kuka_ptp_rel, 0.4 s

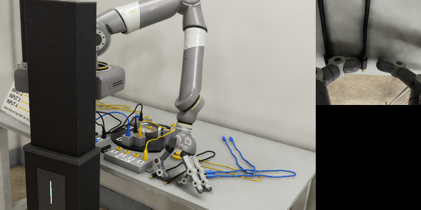R joints 40 63 -34 129 69 18 -39, 63 -335 8, -32 4 -95, -16 -99 2, 26, tips 0 -25 157, 30 123 159, 0 24 160, -30 122 159. Torso joints 881. Base. Camera -1023 -729 636, 88 38 -30, 41 -91 6

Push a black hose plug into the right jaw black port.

PTP_REL {A1 -0.50, A2 0.36, A3 -0.39, A4 -0.01, A5 1.50, A6 0.17, A7 -1.61}
GRIP(25.7)
SET_index({index_x 0.0, index_y -1.0, index_z 0.9})
